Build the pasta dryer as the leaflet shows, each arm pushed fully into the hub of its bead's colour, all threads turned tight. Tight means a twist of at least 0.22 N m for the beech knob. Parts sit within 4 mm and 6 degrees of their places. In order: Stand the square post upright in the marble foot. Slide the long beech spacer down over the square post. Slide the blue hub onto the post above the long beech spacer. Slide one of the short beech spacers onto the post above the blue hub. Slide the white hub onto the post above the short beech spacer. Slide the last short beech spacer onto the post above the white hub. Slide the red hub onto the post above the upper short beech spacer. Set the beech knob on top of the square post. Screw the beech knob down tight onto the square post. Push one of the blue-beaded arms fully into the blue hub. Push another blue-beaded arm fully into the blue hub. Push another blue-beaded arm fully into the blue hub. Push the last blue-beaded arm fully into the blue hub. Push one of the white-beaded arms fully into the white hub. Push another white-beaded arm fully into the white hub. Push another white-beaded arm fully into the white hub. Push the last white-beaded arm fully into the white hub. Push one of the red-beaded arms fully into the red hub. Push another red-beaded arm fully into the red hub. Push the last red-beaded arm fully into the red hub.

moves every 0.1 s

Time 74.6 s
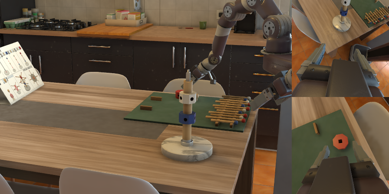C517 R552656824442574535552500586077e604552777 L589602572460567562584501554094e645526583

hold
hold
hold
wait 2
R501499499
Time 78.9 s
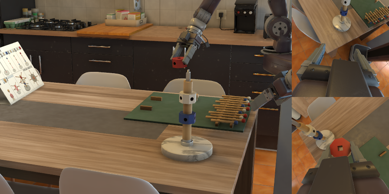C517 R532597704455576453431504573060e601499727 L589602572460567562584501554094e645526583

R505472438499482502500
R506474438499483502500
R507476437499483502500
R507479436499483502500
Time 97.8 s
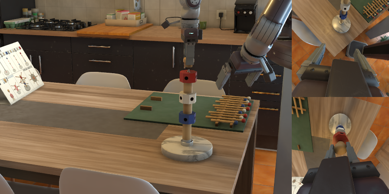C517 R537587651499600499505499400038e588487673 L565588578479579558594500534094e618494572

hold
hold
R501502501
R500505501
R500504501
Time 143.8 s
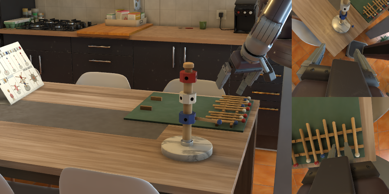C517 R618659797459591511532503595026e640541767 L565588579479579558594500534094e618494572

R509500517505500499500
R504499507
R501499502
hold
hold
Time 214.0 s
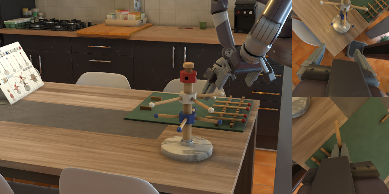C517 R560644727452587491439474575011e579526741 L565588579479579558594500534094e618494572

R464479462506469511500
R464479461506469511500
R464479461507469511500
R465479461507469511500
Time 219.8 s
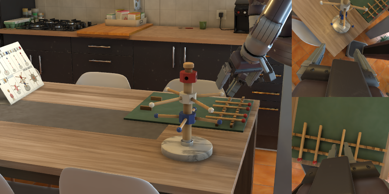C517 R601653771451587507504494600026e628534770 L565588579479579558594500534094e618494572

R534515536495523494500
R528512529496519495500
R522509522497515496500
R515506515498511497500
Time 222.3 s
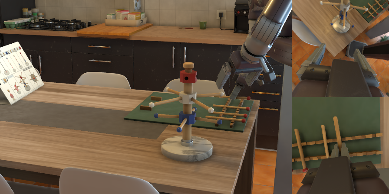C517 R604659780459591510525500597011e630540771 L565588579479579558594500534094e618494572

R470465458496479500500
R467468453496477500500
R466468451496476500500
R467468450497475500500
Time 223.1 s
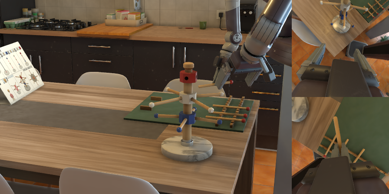C517 R576633741466591477459507591011e599512756 L565588579479579558594500534094e618494572

R473470449498477502500
R474469449499477502500
R475469449499477501500
R476470449499478502500
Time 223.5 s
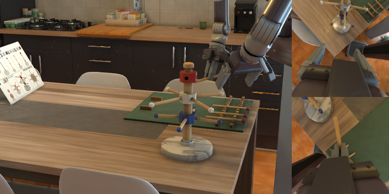C517 R565620720474591467432507573011e586500738 L565588579479579558594500534094e618494572

R476470448500478503500
R477470448500478503500
R478471448500478503500
R480472449501479503500
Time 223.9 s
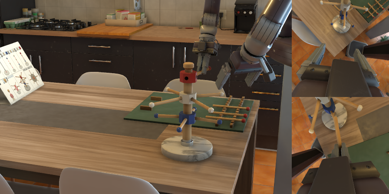C517 R554608699482591462412503548011e581489717 L565588578479579558594500534094e618494572

R483476455501483503500
R486481462500487503500
R490489471500492502500
R493494479
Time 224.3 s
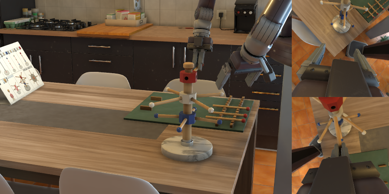C517 R548602684486591460406500533011e581484704 L565588578479579558594500534094e618494572

R496497489
R499499497
hold
hold
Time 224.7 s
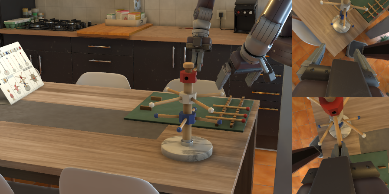C517 R548602682486591460406500533011e580484702 L565588578479579558594500534094e618494572

hold
hold
R500499496e504503496 Le502504501
R498499491
R498498490
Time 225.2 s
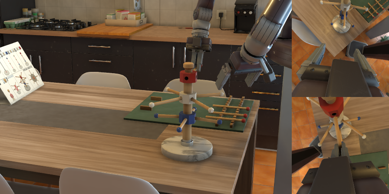C517 R547602680486591460406500533011e582485700 L565589578479579558594500534094e619495573

R498498491
R498500489
R497499488
R497497489501500500500
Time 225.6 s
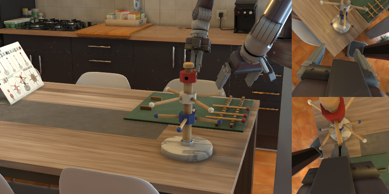C517 R545601675486591460406500533011e581485697 L565588578479579558594500534094e619495573

R498496491502500500500
R499497494
hold
hold
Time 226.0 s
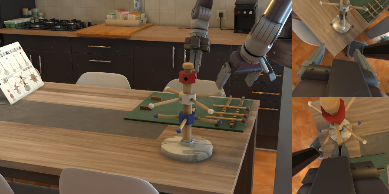C517 R545601673486592462406499533011e581484694 L565588578479579558594500534094e619495573

hold
hold
R501499499500500500519
hold
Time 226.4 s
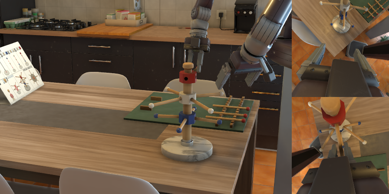C517 R544601673486592462406500533030e581484694 L565588578479579558594500534094e619495573

hold
hold
R502494504
R505484510
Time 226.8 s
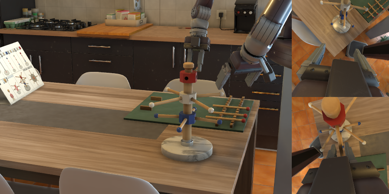C517 R545599674486592462406500533030e582484694 L565588578479579558594500534094e619495573

R509479522500504500500
R513480538499511500500
R517489550498517500500
R520501555498521500500
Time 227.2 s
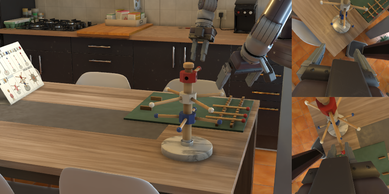C517 R551593690479591463413500550030e591478703 L565588578479579558594500534094e619495573

R523513555499523499496
R525522552500522498500e504512534
R526529549500522496500
R527533545500522496500
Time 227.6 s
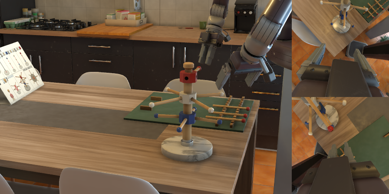C517 R560603712471591470434504575026e593482718 L565588578479579558594500534094e619496573

R528536543500522496500
R530537542501522495500
R530538542501522495500
R531539541502521495500
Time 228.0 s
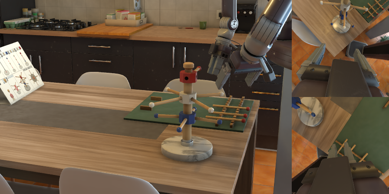C517 R573619730468592479461507592026e594494736 L565588579479579558594500534094e619496573

R531539540502521495500
R532539538502521495500
R533540538503522495500
R533539538503522495500
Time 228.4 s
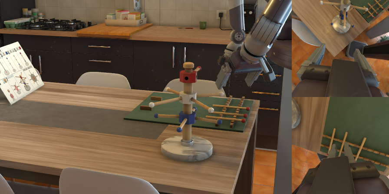C517 R586636746469595491491507599026e602510752 L565588579479579558594500534094e619496573

R534539538503522495500
R534539536504521494500
R532536533504519494500
R529531529503517495500
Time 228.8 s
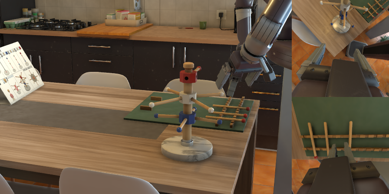C517 R599652761475597502520503598026e612525761 L565588579479579558594500534094e619496573

R523523523503514496500
R517517516502510496500
R510510510502506497500
hold
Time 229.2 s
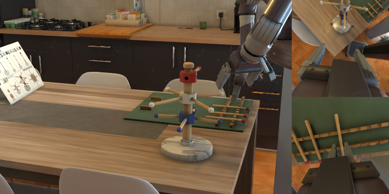C517 R605658767480598507532500595026e617532764 L565588579479579558594500534094e619496573

R502500500
hold
hold
hold
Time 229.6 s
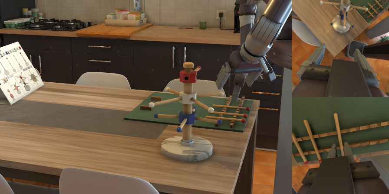C517 R605658767480598508532499595026e617533763 L565588579479579558594500534094e619496573

R498508500
R496517501
R496521501
R496519501
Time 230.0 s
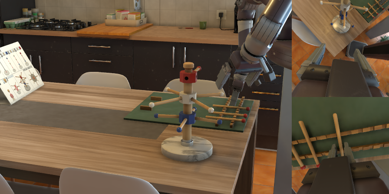C517 R604666767480598507532499595026e616539764 L565588579479579558594500534094e619496573

R497517501
R498513500500500500474
R499507499
hold
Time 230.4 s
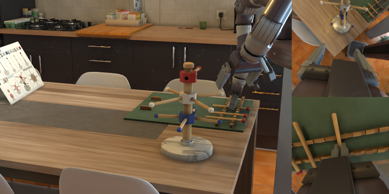C517 R603670768480598507532499595011e614544764 L565588579479579558594500534094e619496573

hold
R500499500
R499488499500500501500
R496476496500498502500
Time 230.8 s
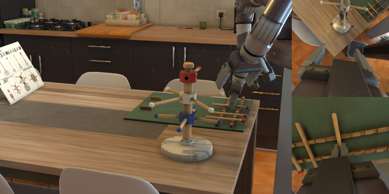C517 R602667768480598508532499595011e614542764 L565588579479579558594500534094e619496573

R486471488502491506500
R473472480503483510500
R463475472503477514500
R457477467503474516500
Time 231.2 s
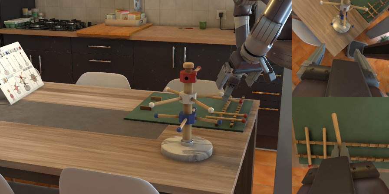C517 R590656759464593505507498600011e610533761 L565588579479579558594500534094e619496573

R455477465504472517500
R455476464504472518500
R456476463503472518500
R457475462503472518500
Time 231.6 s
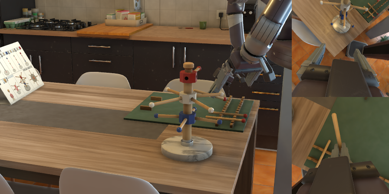C517 R570647744444582492469488594011e602530756 L565588579479579558594500534094e619496573

R457474462504471519500
R458474461504471519500
R460474461503472518500
R461473462503472518500
